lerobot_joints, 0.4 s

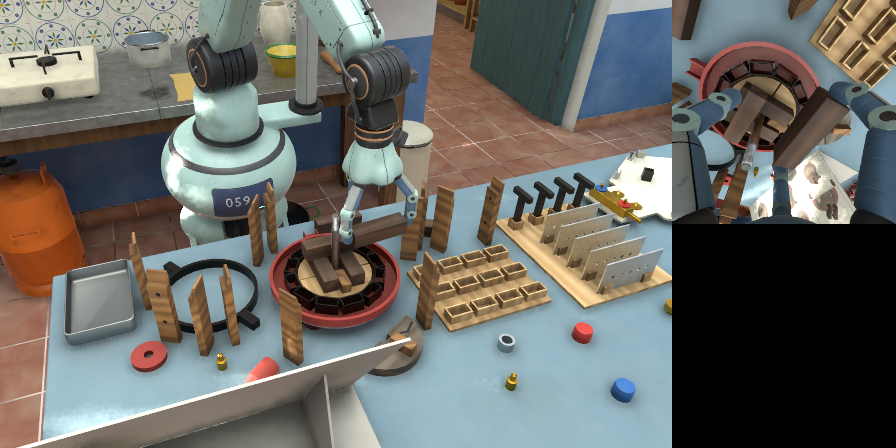R joints -17 21 101 -2 50 13, 459 143 156, 0 1 -100, 100 8 0, 103, tips 0 -56 147, 55 26 146, -56 27 146. Torso joints 280. Base. Camera 1129 -180 687, -75 29 -59, 36 93 1
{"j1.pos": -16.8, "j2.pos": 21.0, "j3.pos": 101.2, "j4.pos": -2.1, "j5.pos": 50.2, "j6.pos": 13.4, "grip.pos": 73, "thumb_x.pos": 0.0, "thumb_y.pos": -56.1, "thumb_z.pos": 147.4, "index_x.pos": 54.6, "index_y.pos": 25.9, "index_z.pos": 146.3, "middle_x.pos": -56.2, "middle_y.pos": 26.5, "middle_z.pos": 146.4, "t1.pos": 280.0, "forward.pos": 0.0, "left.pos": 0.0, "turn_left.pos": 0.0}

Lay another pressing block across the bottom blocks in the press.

{"j1.pos": -10.0, "j2.pos": 21.7, "j3.pos": 108.6, "j4.pos": -1.5, "j5.pos": 41.9, "j6.pos": 11.0, "grip.pos": 62, "thumb_x.pos": 0.0, "thumb_y.pos": -56.2, "thumb_z.pos": 147.2, "index_x.pos": 38.7, "index_y.pos": 22.5, "index_z.pos": 146.5, "middle_x.pos": -40.6, "middle_y.pos": 23.2, "middle_z.pos": 146.9, "t1.pos": 280.0, "forward.pos": 0.0, "left.pos": 0.0, "turn_left.pos": 0.0}
